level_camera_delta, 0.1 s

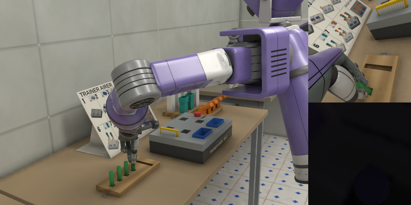R 347 321 1496, 0 100 0, -60 0 -80, 62, tips 15 8 125, 24 85 126, 6 85 126, -10 40 66. L -95 499 1034, 0 100 0, 22 0 -98, 6, tips 15 -34 125, 24 -54 126, 6 -56 125, -10 -40 66. Base. Camera 563, -1 27 96, 100 4 0

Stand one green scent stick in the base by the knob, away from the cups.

R500500500500500500501t500500500i500500500m500500500r500500499 L500500500500500500494t502480493i498506497m500506496r500500497 B500500500
